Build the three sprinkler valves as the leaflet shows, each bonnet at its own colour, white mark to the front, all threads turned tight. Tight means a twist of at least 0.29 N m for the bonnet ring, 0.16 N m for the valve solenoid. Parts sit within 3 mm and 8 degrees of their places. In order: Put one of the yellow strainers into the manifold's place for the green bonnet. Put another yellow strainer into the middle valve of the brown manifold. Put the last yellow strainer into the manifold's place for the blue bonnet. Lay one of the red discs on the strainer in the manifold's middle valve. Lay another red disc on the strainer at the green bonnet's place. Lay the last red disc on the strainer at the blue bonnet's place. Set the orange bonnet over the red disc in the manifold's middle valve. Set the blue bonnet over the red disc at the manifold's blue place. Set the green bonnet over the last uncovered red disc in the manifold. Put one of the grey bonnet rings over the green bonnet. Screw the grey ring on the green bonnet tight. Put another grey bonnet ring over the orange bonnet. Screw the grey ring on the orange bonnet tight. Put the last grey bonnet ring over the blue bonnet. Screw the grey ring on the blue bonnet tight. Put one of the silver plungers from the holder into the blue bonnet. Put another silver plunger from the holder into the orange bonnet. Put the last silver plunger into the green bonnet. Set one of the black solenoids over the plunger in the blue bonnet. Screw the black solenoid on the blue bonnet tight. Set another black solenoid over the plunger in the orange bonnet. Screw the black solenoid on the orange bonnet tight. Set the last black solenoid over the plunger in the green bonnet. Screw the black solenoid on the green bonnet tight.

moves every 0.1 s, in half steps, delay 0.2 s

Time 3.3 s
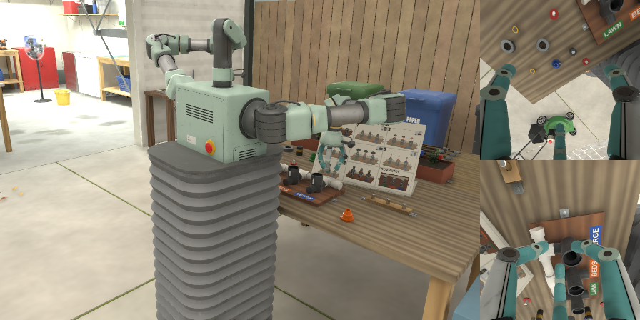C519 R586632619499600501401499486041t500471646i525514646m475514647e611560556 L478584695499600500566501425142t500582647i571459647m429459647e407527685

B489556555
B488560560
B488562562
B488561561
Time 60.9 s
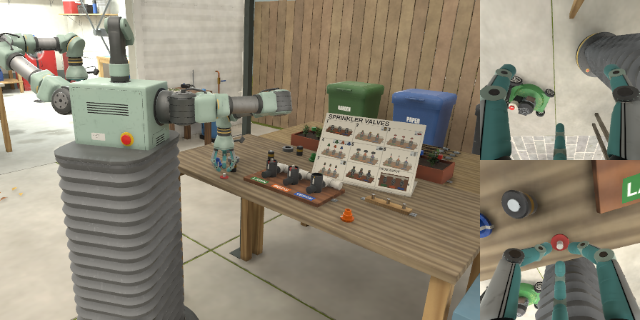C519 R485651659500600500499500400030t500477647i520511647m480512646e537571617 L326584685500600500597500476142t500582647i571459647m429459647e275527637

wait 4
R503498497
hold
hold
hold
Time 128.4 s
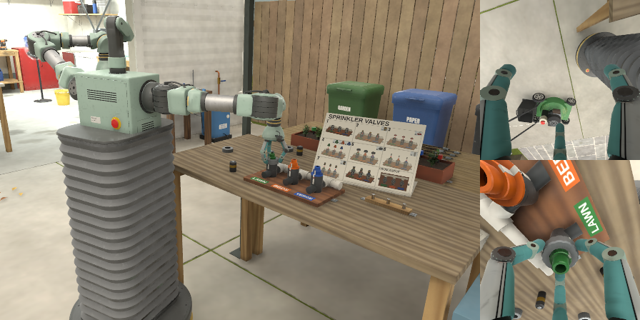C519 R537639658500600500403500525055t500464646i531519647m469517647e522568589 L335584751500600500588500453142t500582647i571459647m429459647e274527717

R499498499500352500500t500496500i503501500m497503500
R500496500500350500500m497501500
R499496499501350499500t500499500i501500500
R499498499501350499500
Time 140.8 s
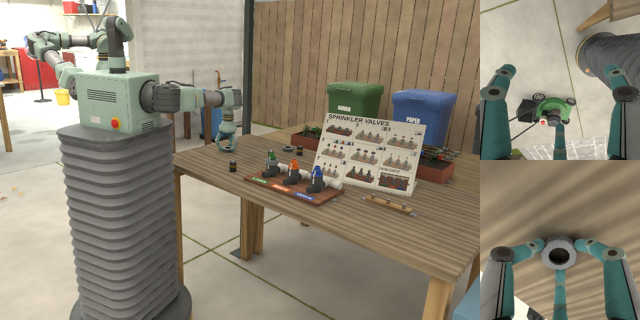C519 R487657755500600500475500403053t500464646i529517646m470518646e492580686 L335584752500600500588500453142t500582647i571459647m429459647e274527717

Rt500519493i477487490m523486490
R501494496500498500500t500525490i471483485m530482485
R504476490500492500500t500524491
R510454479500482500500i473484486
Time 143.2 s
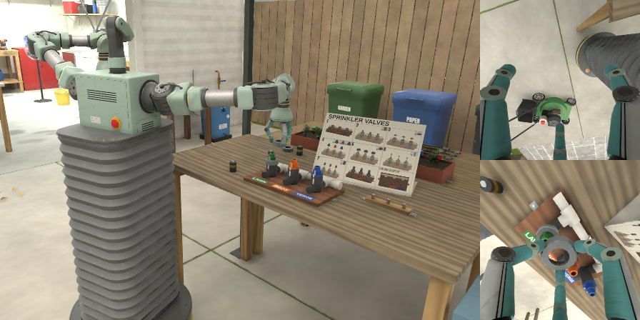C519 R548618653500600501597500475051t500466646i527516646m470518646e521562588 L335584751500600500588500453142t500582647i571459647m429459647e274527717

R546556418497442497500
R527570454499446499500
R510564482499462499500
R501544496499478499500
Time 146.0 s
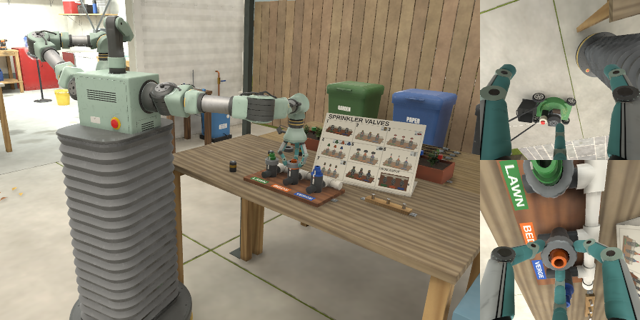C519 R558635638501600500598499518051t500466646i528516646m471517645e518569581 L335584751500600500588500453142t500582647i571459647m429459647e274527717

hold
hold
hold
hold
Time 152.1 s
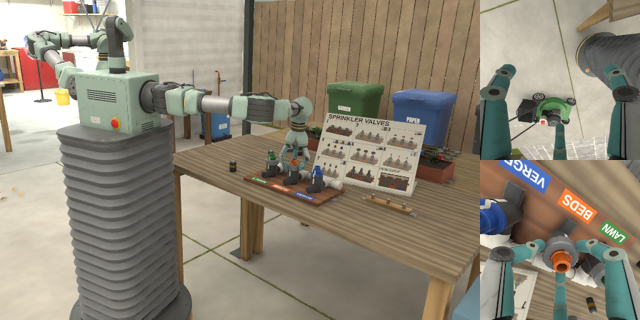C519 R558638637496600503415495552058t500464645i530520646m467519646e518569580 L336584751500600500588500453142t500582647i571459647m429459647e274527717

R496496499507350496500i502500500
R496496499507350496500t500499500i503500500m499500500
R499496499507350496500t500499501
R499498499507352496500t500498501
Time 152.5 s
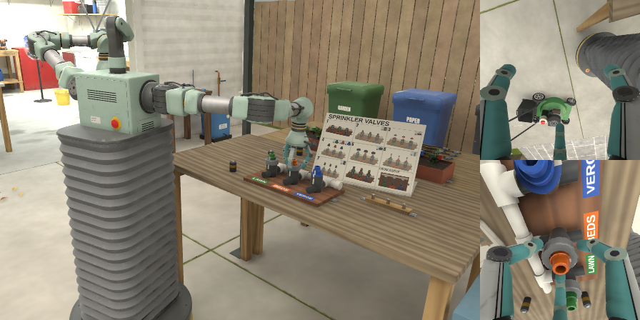C519 R558638637495600503405497469061t500462645i532520646m466521646e518569580 L336584751500600500588500453142t500582647i571459647m429459647e274527717

R499496499507352496500i502500501
R497496500507350496500
R497496500509350494500
R497496500509350494500
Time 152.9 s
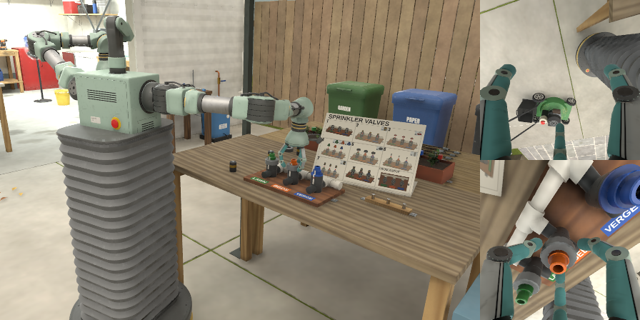C519 R558638637495600503461500408064t500460646i535520646m465520646e518569580 L336584751500600500588500453142t500582647i571459647m429459647e274527717

R497498497507352496500
R497498497507352496500
R497498497507350496500
R497498500507350496500
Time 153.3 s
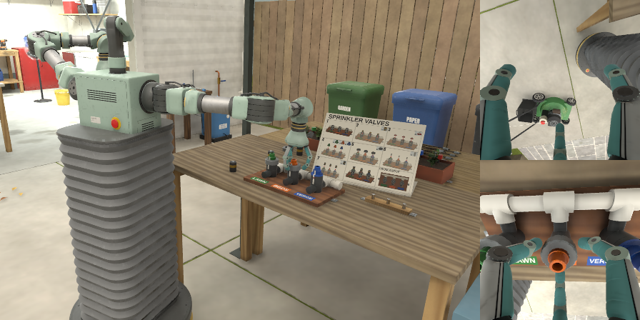C519 R558638637496600503545505411065t500460646i535520647m465520646e518569580 L336584751500600500588500453142t500582647i571459647m429459647e274527717

R497496500507354496500
R497496500506372494500
R497496497504394496500t500504500i496498499m503498500
R497496497503428497500t500507500i493496499m506496500
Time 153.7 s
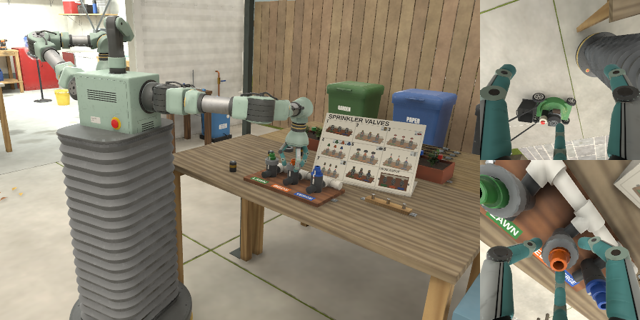C519 R558638637495600503597505475065t500460646i535520647m465520646e518569580 L336584751500600500588500453142t500582647i571459647m429459647e274527717

R499496499501456499500t500506499i491495498m508495498
Rt500513496i482489494m518490494
R497498497500492500500t500520492i473483487m525485488
Rt500522492i472482486m526486488
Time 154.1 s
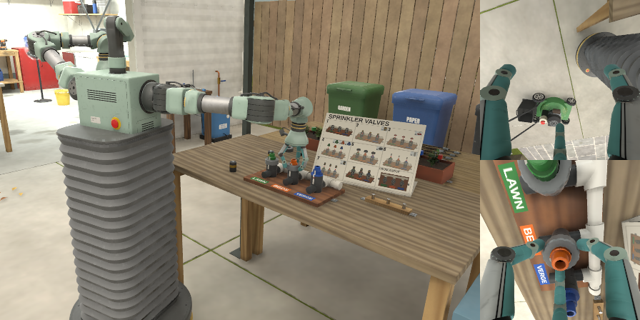C519 R558638637496600503599504516054t500465646i531519646m471517646e518569580 L336584751500600500588500453142t500582647i571459647m429459647e274527717

Rm525486488
R496496499i473482487m524487489
Ri473481487
R496496499500524500500
R496496499499568501500
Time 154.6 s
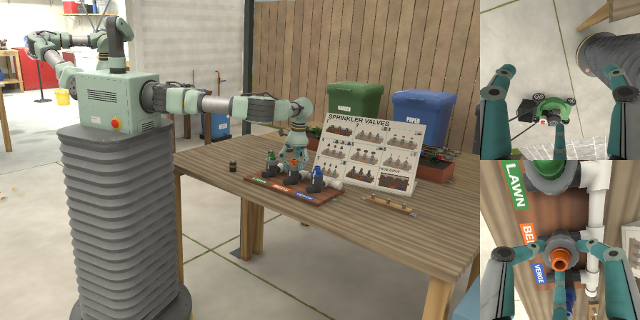C519 R558638637496600502598504518051t500466645i530519646m473516645e518569580 L336584751500600500588500453142t500582647i571459647m429459647e274527717

R496496499496610504500
R496496499494634506500
R499496499493640504500
R499496499493642504500
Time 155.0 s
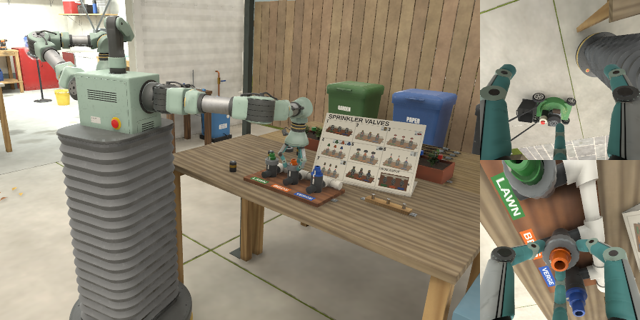C519 R558638637496600503598505479051t500466646i531518646m473516645e518569580 L336584751500600500588500453142t500582647i571459647m429459647e274527717

R499496499493642504500
R499496499493644504500
R500498497493644504500
R500498497493644504500
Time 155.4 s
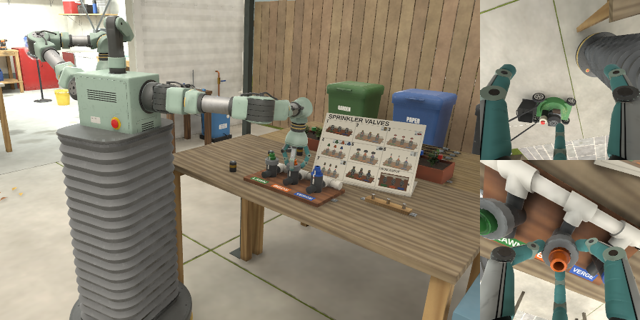C519 R558638637496600503551505414051t500466646i530517645m473516645e518569580 L335584751500600500588500453142t500582647i571459647m429459647e274527717

R500498497493642504500
R501498496494642506500
R501498496494644506500i475482488m525486488
R500498494494644506500
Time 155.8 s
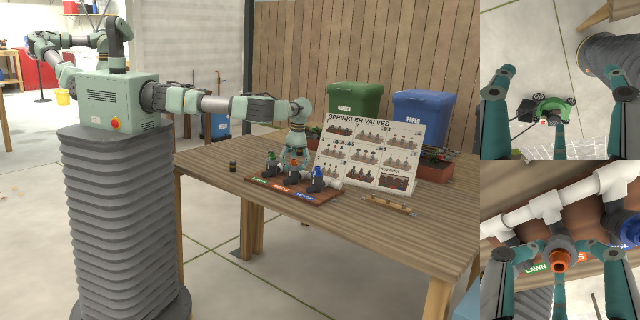C519 R558638638496600503472502404051t500466646i529518645m472515646e518569580 L335584751500600500588500453142t500582647i571459647m429459647e274527717

R500498494493644507500
R500498494493644507500
R501498493493644507500
R499498493493644507500i476481488m526486486
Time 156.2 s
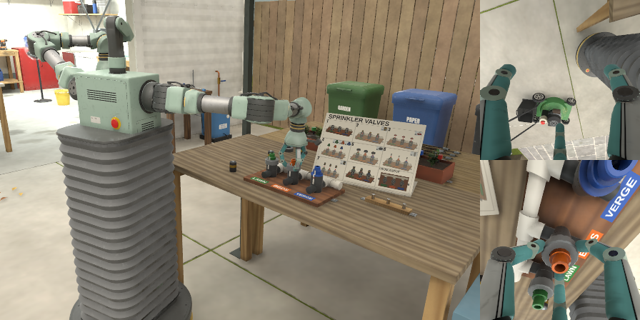C519 R558638638497600503411499455051t500466646i529518645m472515646e518569580 L335584751500600500588500453142t500582647i571459647m429459647e274527717

R499498493493644507500
R497498491493644507500
R497498491496616507500t500510497i487489495m514492494
R496498493499566504500t500499500i499500500m500499500
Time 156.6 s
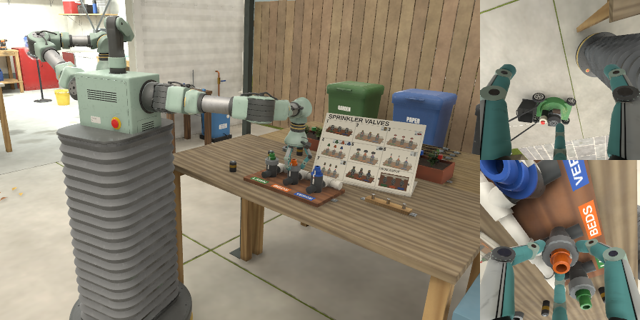C519 R558639638497600503406496535051t500467645i529519646m472516646e518569580 L336584752500600500588500453142t500582647i571459647m429459647e274527717

R496498493500498503500t500498500i501500500m499500500
R496498493503430500500t500497500i502501499m498501500
R496498496504384499500t500496500i504501499m498501499
R496498499506358497500i503501500
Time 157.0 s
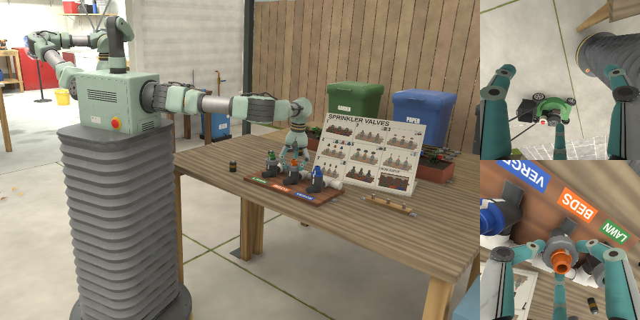C519 R558639637496600503423496563056t500465645i530520646m468517647e518569580 L336584751500600500588500453142t500582647i571459647m429459647e274527717

R497496500507350496500t500499500m502502499
R497496500507348496500m502501500
R497496500507350496500
R499498499507350496500t500499500m498501500
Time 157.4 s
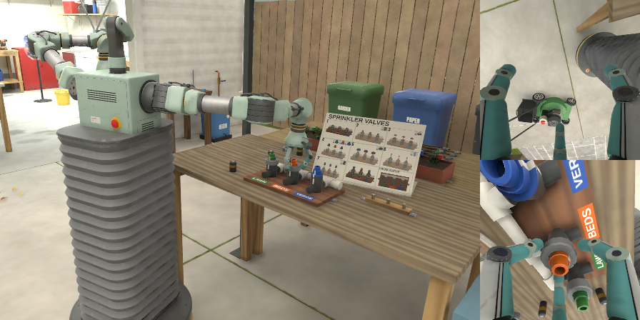C519 R558639637496600503401496490061t500462645i533521646m466518646e518569580 L336584751500600500588500453142t500582647i571459647m429459647e274527717

R499498501507350496500m498501500
R497498500507350496500t500499501
R497496500507350496500
R497496500507352496500t500499501i501499501
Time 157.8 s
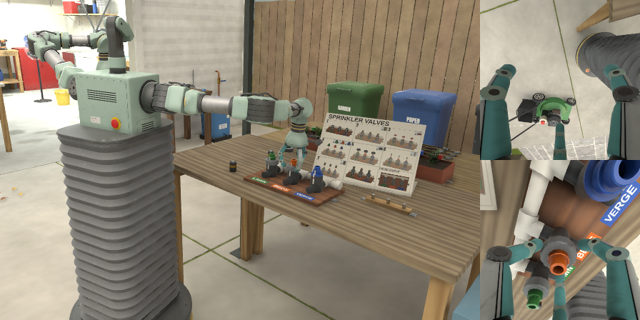C519 R558639637496600503443500418062t500461645i533521646m466519646e518569580 L336584751500600500588500453142t500582647i571459647m429459647e274527717

R499496499507352496500
R499496499507352496500i501499500
R499496499507350496500t500499500i501500500m499501500
R497498500507350496500
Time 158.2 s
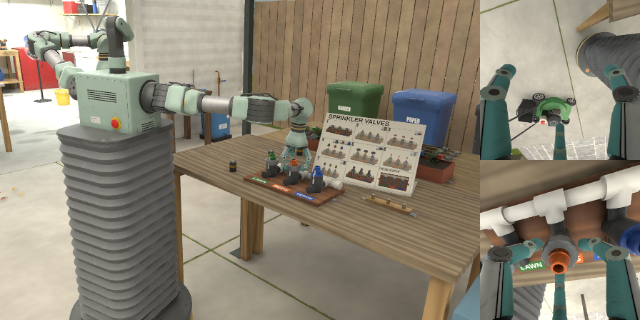C519 R558639637495600503525504403064t500460646i534521647m465520646e518569580 L336584751500600500588500453142t500582647i571459647m429459647e274527717

R497498500507350496500
R497498500507350496500
R497496500507362496500
R497496500507382496500
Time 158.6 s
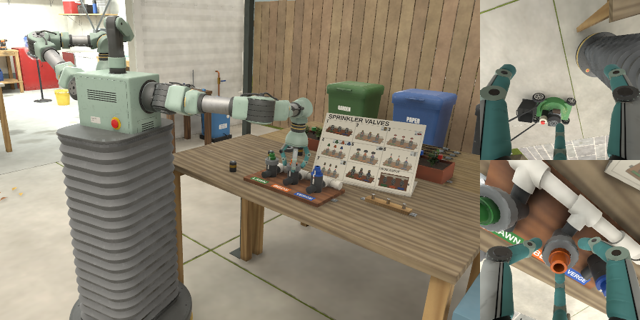C519 R558639638495600502590505456065t500460646i535521646m465520646e518569580 L336584751500600500588500453142t500582647i571459647m429459647e274527717

R497496500506412497500t500508500i493496500m507496500
R499496499503442497500t500502500i497498500m503498500
R499498499501468499500t500510498i487492497m513493497
Rt500504500i500499500m500501500
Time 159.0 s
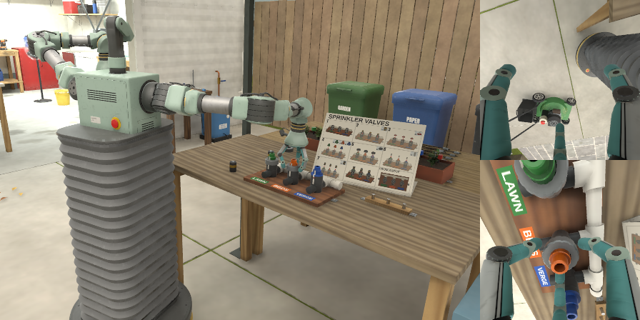C519 R558639638495600503598504520059t500463646i532519647m467519646e518569580 L336584751500600500588500453142t500582647i571459647m429459647e274527717

Ri501500500
Rt500506499i490494497m510495498
Rt500515495i477487491m523487492
Rt500522491i469482485m531482485
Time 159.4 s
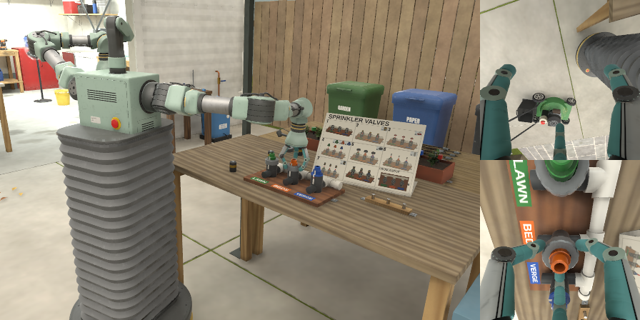C519 R558639638496600503595503529053t500467646i530518646m469518646e518569580 L335584751500600500588500453142t500582647i571459647m429459647e274527717

hold
Rm530484486
R497496500499522501500m530485486
R497496500497564503500
R497496500494602503500i470484486
R497496500494624503500
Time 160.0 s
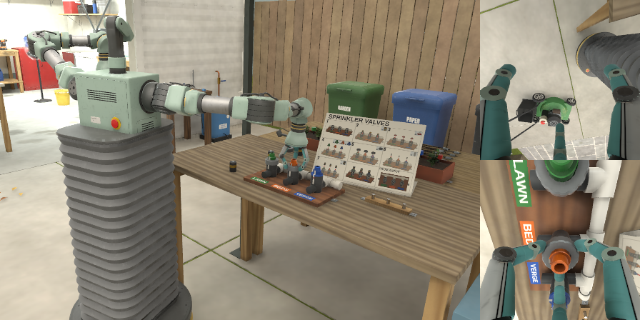C519 R558639638495600503597504524051t500467646i530517646m470517646e518570581 L336584751500600500588500453142t500582647i571459647m429459647e274527717

R499496499494630503500
R497496497494634503500
R497498497493634504500
R497498497494634506500i470486486
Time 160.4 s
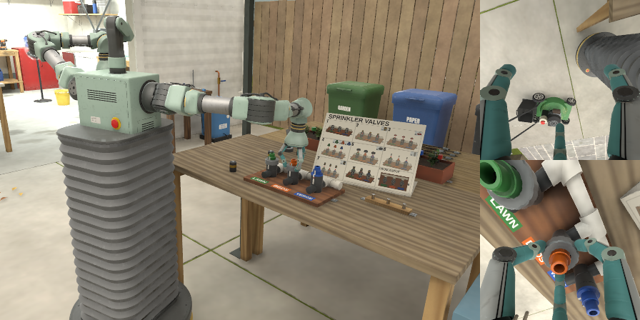C519 R558639638496600503590505457051t500467646i530517646m470517646e518569580 L336584751500600500588500453142t500582647i571459647m429459647e274527717

R497498497494632506500
R497496497494632506500
R497496497494632506500
R496496499493634507500
